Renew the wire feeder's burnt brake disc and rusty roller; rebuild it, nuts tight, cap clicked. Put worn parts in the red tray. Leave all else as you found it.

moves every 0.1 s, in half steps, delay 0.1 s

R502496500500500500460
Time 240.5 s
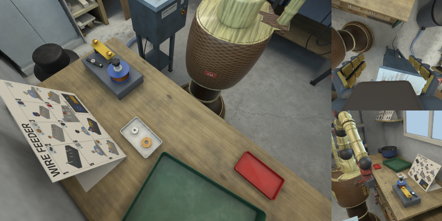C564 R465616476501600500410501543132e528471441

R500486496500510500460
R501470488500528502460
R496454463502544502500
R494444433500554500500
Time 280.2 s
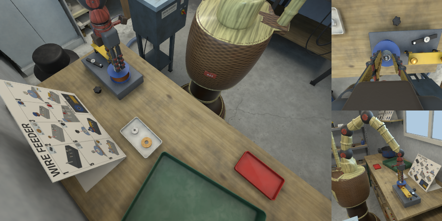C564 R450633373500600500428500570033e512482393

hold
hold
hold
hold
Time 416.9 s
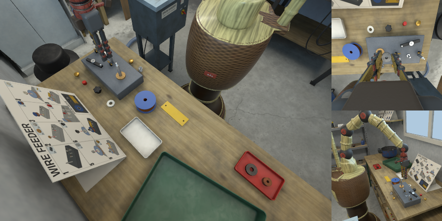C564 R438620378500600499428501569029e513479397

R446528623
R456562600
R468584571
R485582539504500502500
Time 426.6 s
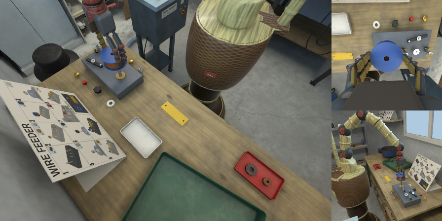C564 R450620373500600500428500570097e520474396

R504522500
R502522502
R502524502
R502534500
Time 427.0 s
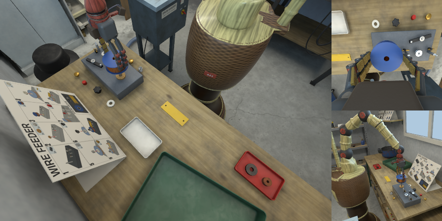C564 R450626373500600500428500570097e517477395

R502546500
R502552500
R504552500
R504538500
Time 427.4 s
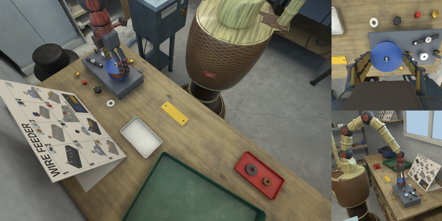C564 R450635373500600500428500570097e511483393

R504524500
R502506502
hold
hold
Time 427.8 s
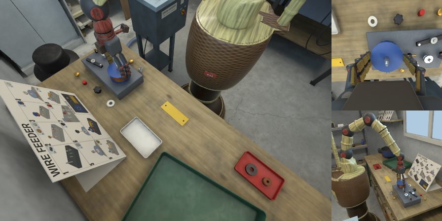C564 R450642373500600500428500570097e508487392

R502500500500500500513
hold
hold
hold
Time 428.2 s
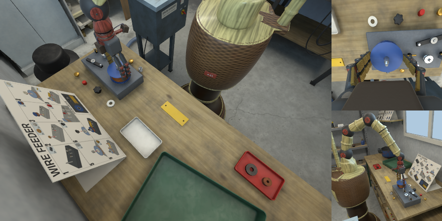C564 R450642373500600500428500570097e508487392

hold
hold
hold
hold
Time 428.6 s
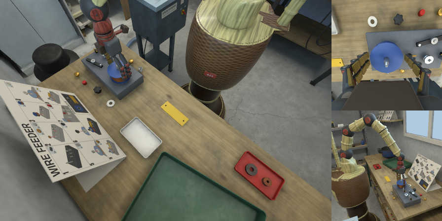C564 R450642372500600500428500570111e508487392

hold
hold
R504476502
R504452502
R502426500
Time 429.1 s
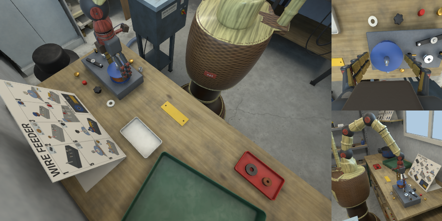C564 R450640373500600500428500570111e508487392

R502420496500500500460
R493430477500500500460
R483454452500500500460
R467490418
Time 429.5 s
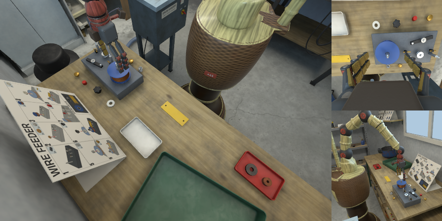C564 R449626370499600499428500570111e515479394

R460522395
R460560393500500500460
R467586406500500500460
R481608437498500500460
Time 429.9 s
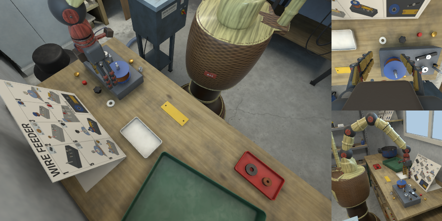C564 R441633350500600501428500570084e509486383

R488610462
R496592483
R501564494
R502532500
